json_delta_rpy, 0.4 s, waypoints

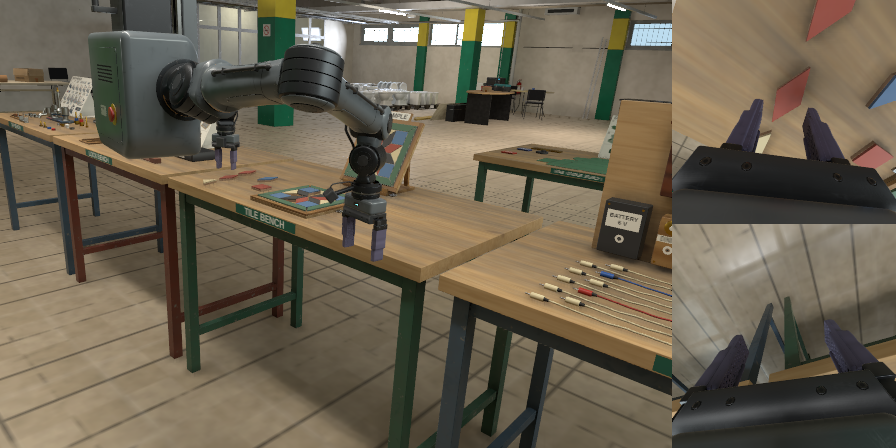R 332 -450 55, 0 0 -100, 0 100 0, 94. L 450 541 55, 1 0 -100, 62 -79 1, 50. Base. Camera -388 -1309 460, 57 76 -30, 81 -59 5

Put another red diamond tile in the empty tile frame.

{"right": {"position": {"x": 0.2, "y": -0.3, "z": 0.1}}, "left": {"position": {"x": 9.3, "y": 0.2, "z": -21.7}, "rotation": {"roll": 0.1, "pitch": 0.5, "yaw": 0.5}}, "base": {"forward": 0.0, "left": -0.1, "turn_left": 0.0}}
